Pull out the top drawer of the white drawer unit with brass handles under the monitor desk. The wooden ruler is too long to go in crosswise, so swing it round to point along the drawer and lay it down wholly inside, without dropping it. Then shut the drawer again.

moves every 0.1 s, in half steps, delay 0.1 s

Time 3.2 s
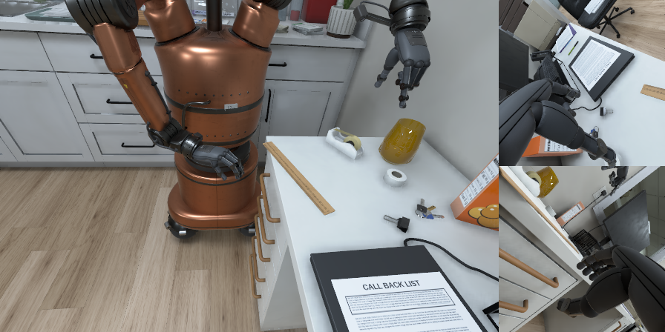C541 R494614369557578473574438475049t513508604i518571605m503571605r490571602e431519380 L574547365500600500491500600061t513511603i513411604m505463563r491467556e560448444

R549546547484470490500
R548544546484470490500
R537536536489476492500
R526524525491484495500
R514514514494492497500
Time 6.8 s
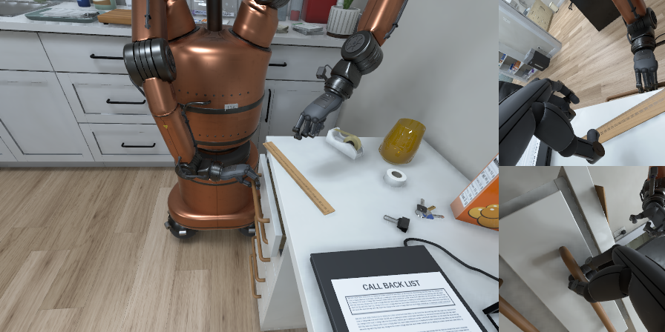C541 R509635380570569480571430506000t513536603i519543605m505542605r490551602e443548389 L538582372500600500580500560030t513490591i513431591m505463562r491466556e582481433

R401496491 L469528509500524500500
R398494491 L480518506500516500500
R399494489 L489508503500508500500
R399494489e455498501
R399494489
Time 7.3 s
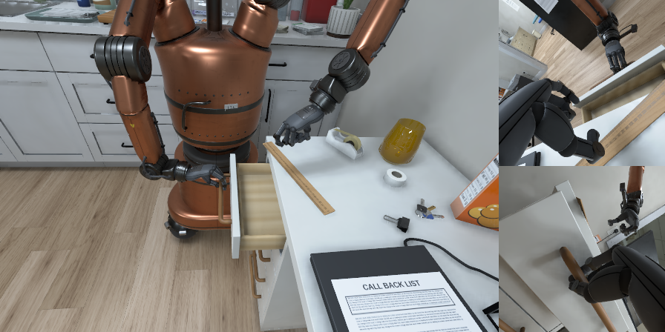C541 R483635378570569480571430506000t512536603i518542604m502541605r490550601e429547387 L531589374500600500590500543030t513490591i513431591m505463562r491466556e582488427

R399494489
R399494489
R398494491
R397494489
R399494489
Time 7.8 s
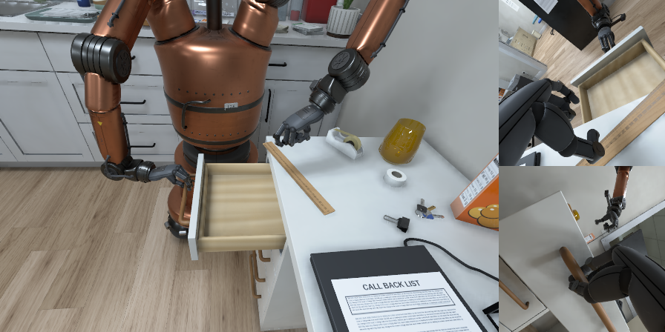C541 R457635375570569480571430506000t512536603i518542604m502541605r490550601e416548390 L531589374500600500590500543030t513490591i513431591m505463562r491466556e582488427

R399494489
R402496489
R409494490499500499500e441518532
R422494492e448516533
R443496493e467514526
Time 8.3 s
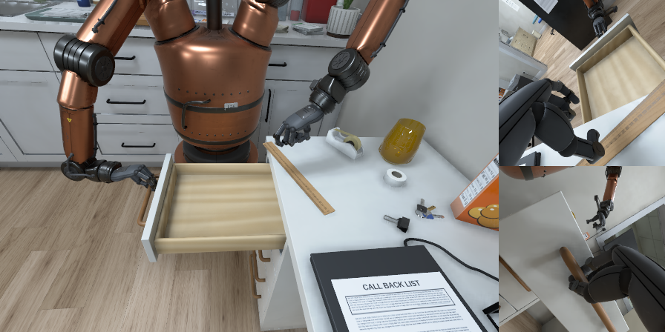C541 R431635373570568480571429506000t512536603i518542604m502541605r490550601e401552397 L531589374500600500590500543030t513490591i513431591m505463562r491466556e582488427

R465494496
R483494497
hold
hold
L503510500
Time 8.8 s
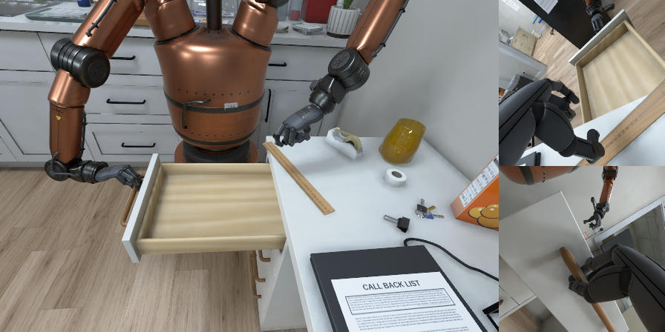C541 R423635373570568480570429506000t512536603i518542604m502541605r490550601e397555401 L531589374500600500590500543030t513490591i513431591m505463562r491466556e582488427

L508526500
L516546498
L520560500500498500500
Rt505525486 L517566500
L513562498
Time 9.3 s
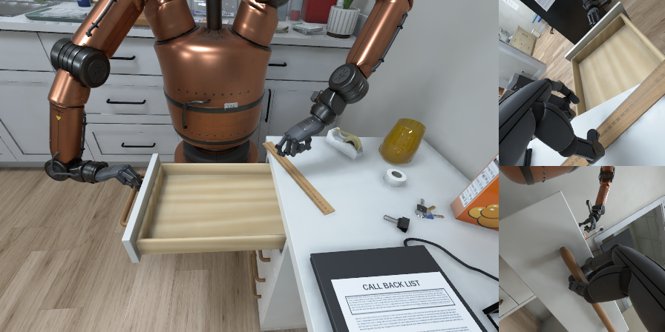C541 R423635373570568480570429506000t512536603i518542604m502541605r490550601e397555401 L533598374500600500590500543030t513490591i513431591m505463562r491466556e583496426

L506550500
L501538501
L501526501
L500514500
hold
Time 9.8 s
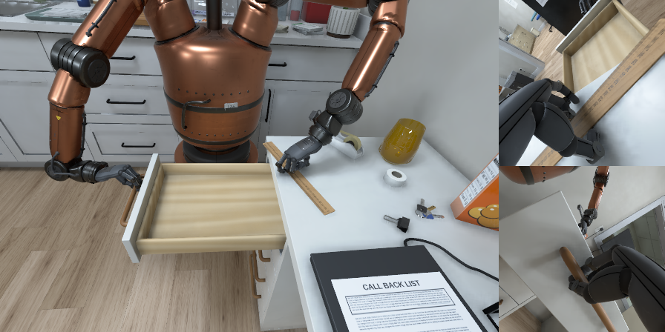C541 R423635373570568480570429506000t513536603i518542604m502541605r490550601e397555401 L535611373499600500590501544030t513490591i513431591m505463562r491466556e584508425

hold
L500504500500500500500t500495500i501505500
hold
hold
Lt500496500i500505501
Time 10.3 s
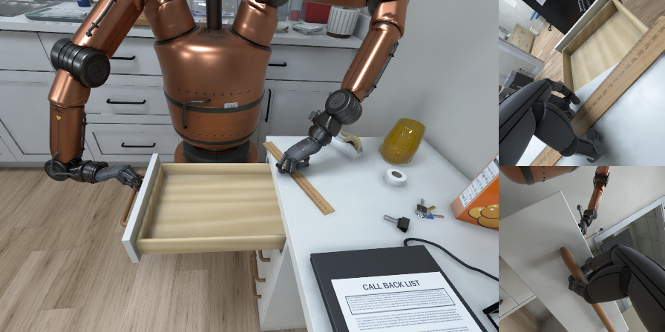C541 R423635373570568480570429506000t513536603i518542604m502541605r490550601e397555401 L535611373500600500590500544026t513487590i514435591m505463562r491466556e584507424

L500504503
Lt500497500i500504501
Li501505501
Lt501498500
Lt501498500i501504501
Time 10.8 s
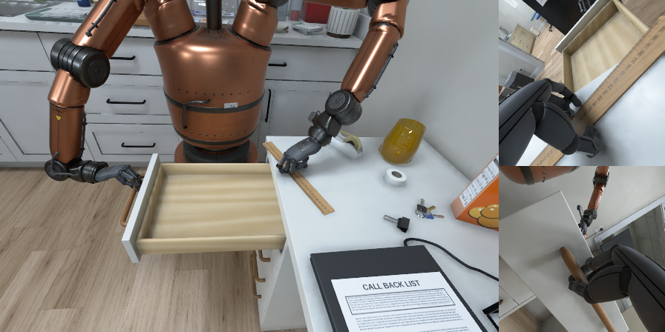C541 R423635373570568480570429506000t513536603i518542604m502541605r490550601e397555401 L535611373500600499590500544020t513484590i514439591m505463562r491466556e584508425

Lt500501500i500500501
Lt500499500i500502500m500500499r500500499
Rt505525487i498485492r500496498 Lt500498499i500503499m500500497r500500497
L501500501t500496499i500505499
L501492501m500500497
L500484503m500500497r500500498
L499474501t500496499r500500498
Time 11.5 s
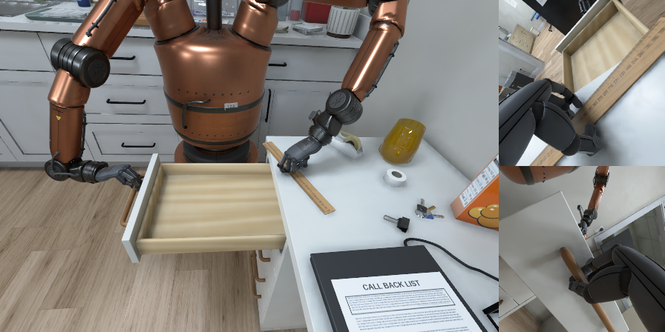C541 R423635373570568480570429507000t512535603i517542604m502540605r489549601e397555401 L535610373500600500590500544018t514483591i514441591m505463559r491466553e584507425

L500468500i501506498m500500497r500500498
L500460500t500494498i501508497r500500498
L500454500
L500448500m500500498r500499498
L499458501
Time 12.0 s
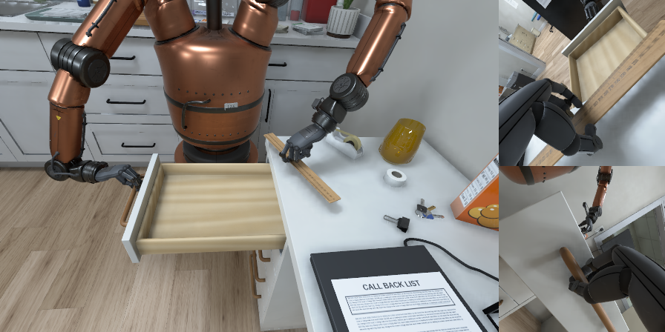C541 R423635373570568480570429507000t512535603i517542604m502540605r489549601e397555401 L535599373500600500590500544018t514482591i514441592m505463555r491466550e584497427

L499480501
Lm500499498r500499498
hold
hold
L492498500500494500500
L480500498500488500500
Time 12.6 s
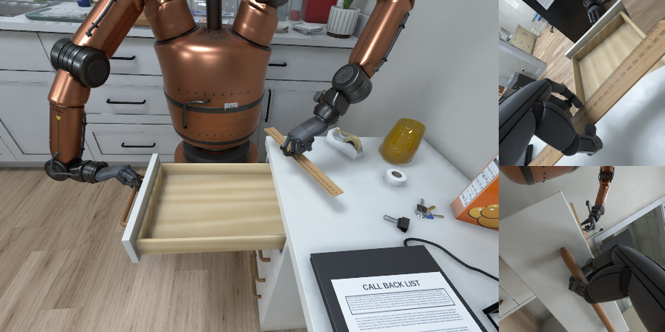C541 R423635373570568480570429507000t512535603i517542604m502540605r489549601e397555401 L535596373500600500590500544018t514482591i514441592m505462553r491464547e584495427

L463502492500478500500
L446502490500470500500
L438502490500466500500
L435502490500464500500
L435502490500464500500
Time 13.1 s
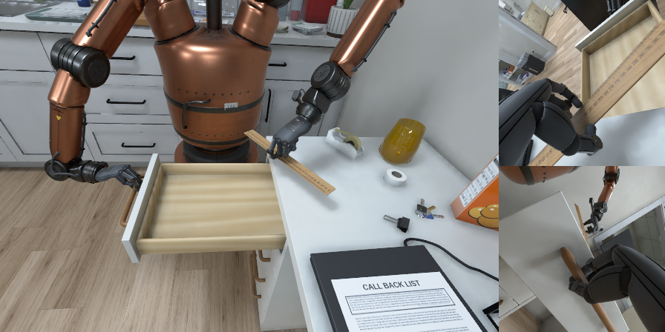C541 R423635373570568480570429507000t512535603i517542604m502540605r489549601e397555401 L522597371499600500576500565018t514482591i514441592m505462553r491464547e573489415

L433500489500464500500e447492449
L435502490500464500500e447500451
L435502490501464501500
L435502490500462500500
L433502491500462500500
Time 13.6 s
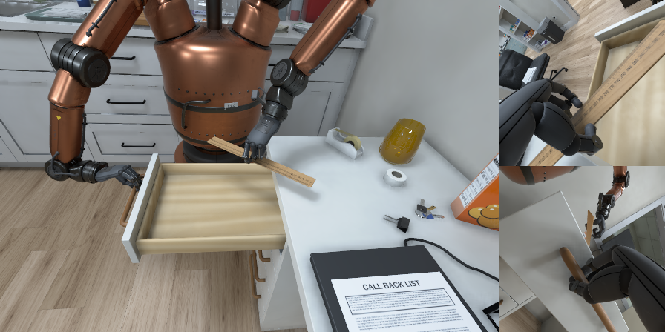C541 R423635373570568480570429507000t512535603i517542604m502540605r489549601e397555401 L506597368498600501552500586018t514482591i514441592m505462553r491464547e561488404

L435502490500464500500
L433502489500464500500
L432502490499464501500e436526466
L433502491499464501500e437528470
L439506491500466500500e439528474
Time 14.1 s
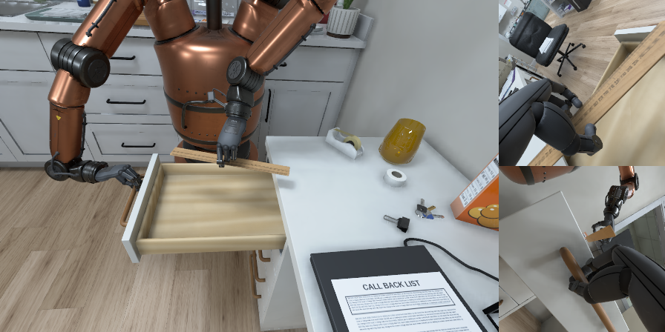C541 R423635373570568480570429507000t512535603i517542604m502540605r489549601e397555401 L486598365497600500515501599018t514482591i514441592m505462553r491464547e539494392

Rt506526486i499486493m502492496 L445514491500468500500
L463538495500476500500
L483562497500486500500
L500582500500494500500
Ri498485492 L510592501e493582499
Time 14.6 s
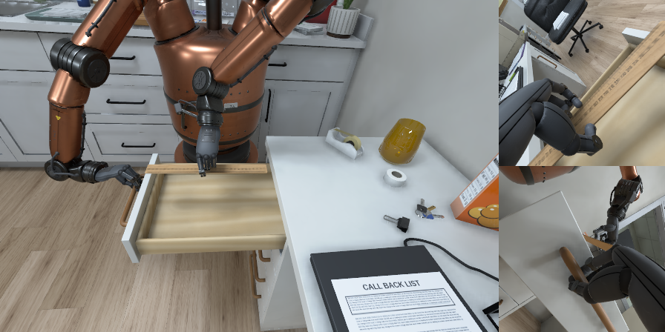C541 R423635373570568480570429507000t513535603i518541604m502540605r489549601e397555401 L476607364497600500493500600018t514482591i514441592m505462553r491464547e528505388

L511592503e494582503
L507588501e493578507
L504584501
L503580503
L501566501
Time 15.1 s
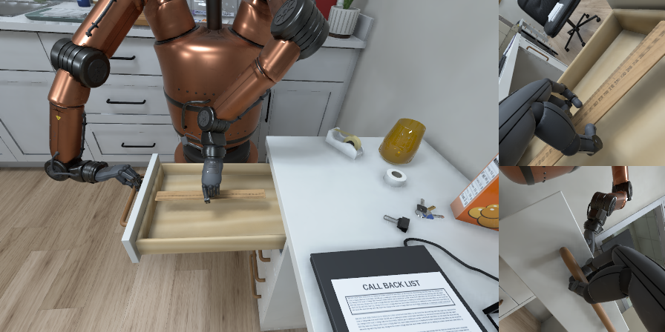C541 R423635373570568480570429507000t512535603i517542604m502540605r489549601e397555401 L477634364497600500493500600018t514482591i514441592m505462553r491464547e524530390

L501548501
L500530500
L500516500
hold
hold
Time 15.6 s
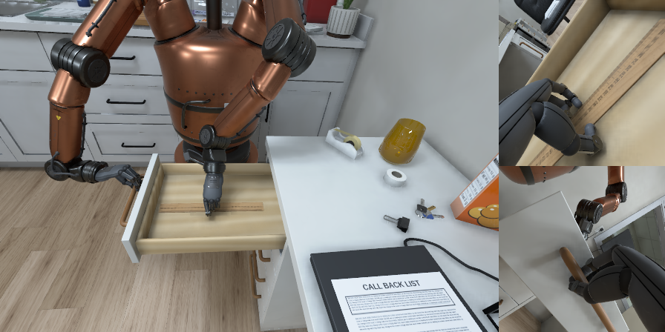C541 R423635373570568480570429507000t512535603i517542604m502540605r489549601e397555401 L477644363497600499493500600018t514482591i514441591m505462553r491464547e522536391

Lt499495499i501507498
L501502501t500498500i501502500
L501500501t500501500i500499500
L500498503t500504500i500497500
Lt498506501i499494500
L500496500t499506500i499491500m500501504r500501504
L500488500i499494500m500502506
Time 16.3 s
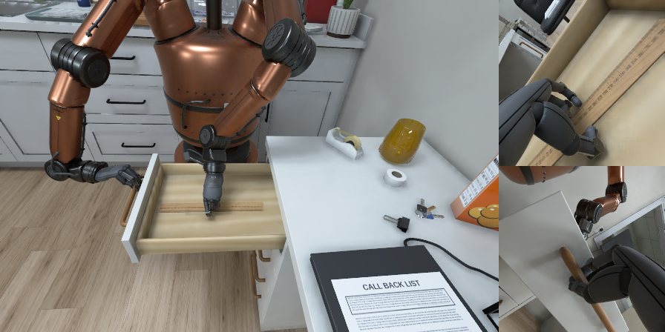C541 R423635373570568480570429507000t512535603i517541604m502540605r489549601e397555401 L477643364497600500493500600026t513487591i514435591m505462553r491464548e522535391

L501476501m500501507r500501504
L501454501m500500505r500501504e514466491
L500432500m500500504r500501504e517448488
L500416500e520432488
Ri499486493m502492495r500497499 L499406501e515422490
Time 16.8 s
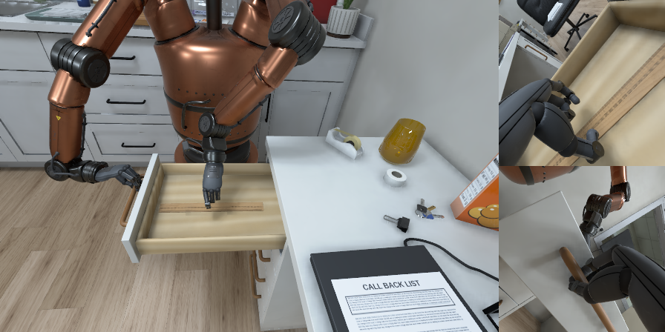C541 R423635373570568480570429507000t513535603i517541604m502540605r489549601e397555401 L478631364497600500493500600029t513489591i513432591m505464561r491466554e525528389

R508496500 L499402501e517418494
R524496501t505526486m501494496e501492493 L500402503e516418498
R547496503t506527485m499495496e521480476 L507410510e518422504
R567496506 L517420519e524430509
R588496507t506526486 L533438538
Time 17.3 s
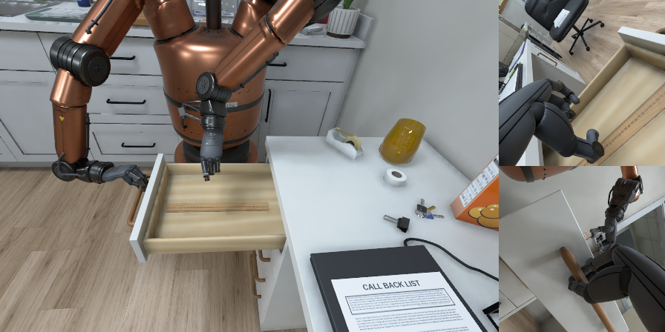C541 R431635373570568480570429507000t513535603i518541604m504538603r489548601e401552397 L479604366497600499493500600029t513489591i513432591m505464562r491466555e532502389

R598494508 L548454554
R602494509t505526486 L553464563
R602494509 L552470561
R603494511 L540478547e534482516
R603494511 L526488531e526492511
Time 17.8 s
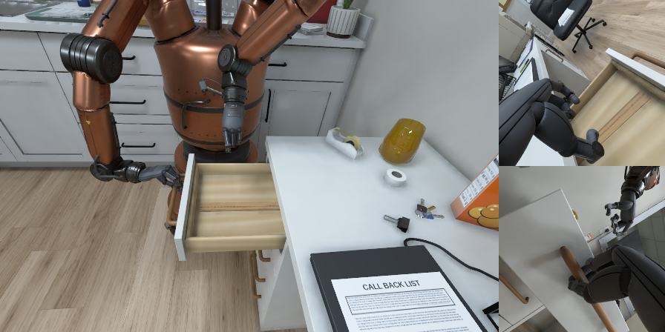C541 R458635375570568480570429507000t513535603i518541604m504538603r489548601e413548390 L492594381497600499493501600029t513489591i513432591m505464562r491466555e543492394

R603494511m500495497 L513494515
R603494511
R603494511
R602494509t505526486m502494496
R602494509
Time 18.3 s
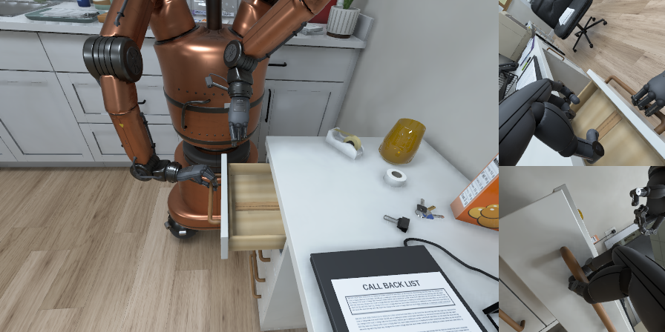C541 R485635378571568480570429507000t513536603i518541604m503538603r489548601e427547388 L493593383497600499493500600029t513489591i513432591m505464562r491466555e544492394

R602494509
R601494511
R596494510
R586494508m502493496
R574494507
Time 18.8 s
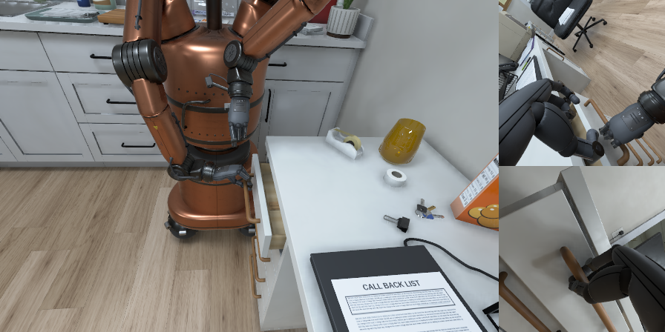C541 R508635379571568480570429507000t513536603i518541604m503538603r489548601e438549390 L493593383497600500493500600029t513489591i513432591m505464562r491466555e544492394

R557494507
R540494505
R527494504
R514494503
R507494501
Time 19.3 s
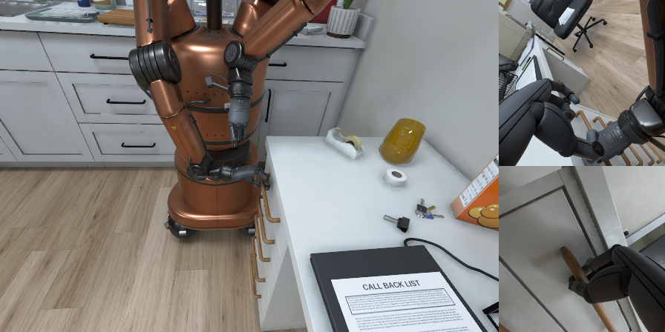C541 R520635380571568480570429506000t513535603i518541604m503537603r489547600e446551392 L493593383497600500493500600029t513489591i513432591m505464562r491466555e544492394

R507494501t505526486
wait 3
Rt504526486
L501498501
L503498503
Rt507527486m501497498
hold
hold
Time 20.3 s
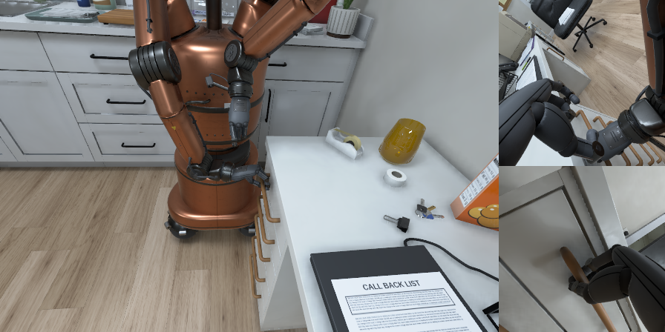C541 R520635380571568480570429506000t513535603i518540604m503537603r489547600e446551392 L494593383497600500493500600029t513489591i513432591m505464562r491466555e545492394

R504494501t503514494i499493497m500498499
R503494503t499500500i500499500m499500500r500499500
R501494501t499498500i500502500m499502500r500502500
Rt499497500i500505500m499504500r500504500
R499496501t500492500i501511501m499518503r500508501
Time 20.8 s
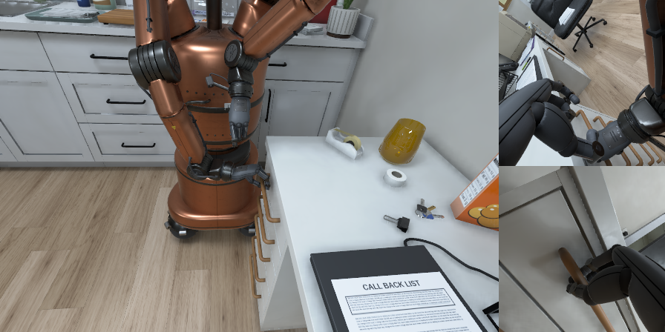C541 R520635380571568480570429506000t513530604i518541604m503538603r489548600e446550392 L494593383497600500493500600029t513489591i513432591m505464562r491466555e545492394

R496498501t499486499i500516501m500518501r500513501
R493496504t500484499m500512500r500509501
R489492506t500491500i500509500m501509500
R480482506t500499500i500505500m500507501r500501501
R472474506t500503501m500505501
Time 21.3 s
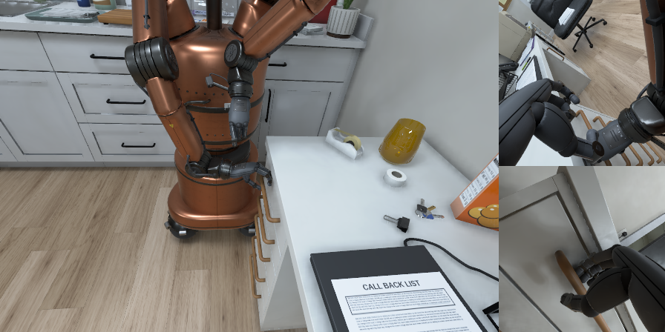C541 R518633381571568480570429506029t513515604i518558605m503557604r489560601e445548391 L494593383497600500493500600029t513489591i513432591m505464562r491466555e545492394

R460466504
R449458501
R441452498t500501500
R438452495
R452464495e476460485
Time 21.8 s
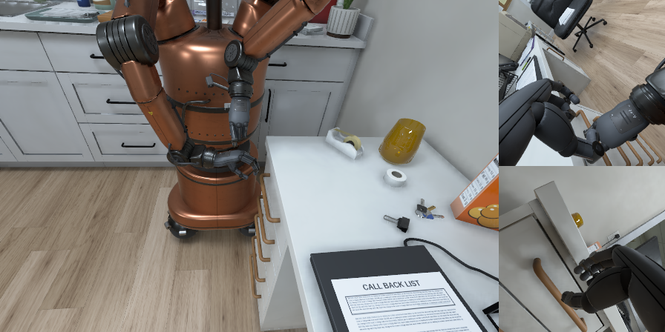C541 R503621381570568480570429506029t513518604i518560605m503560605r489560602e434534383 L494593383497600500493500600029t513489591i513432591m505464562r491466555e545492394

R470476496e489474492
R484488499
hold
R500500500
hold
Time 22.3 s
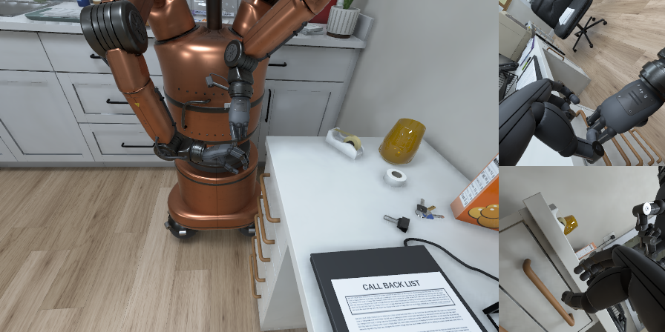C541 R499617381570568480570429506028t513519604i518560605m503560605r489560602e433531382 L494593383497600500493500600029t513489591i513432591m505464562r491466555e545492394

hold
hold
hold
hold
hold
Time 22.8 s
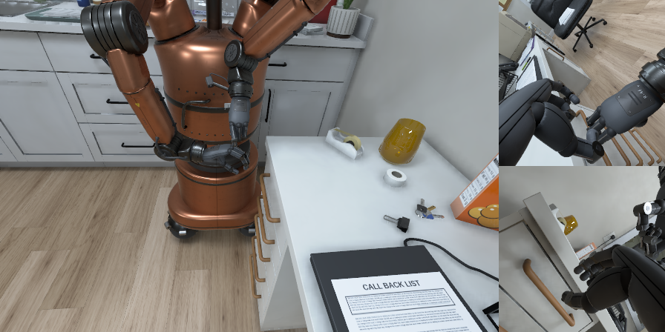C541 R499618381571568480570429506028t513519604i518560605m503560605r489560602e433531382 L494593383497600500493500600029t513489591i513432591m505464562r491466555e545492394

hold
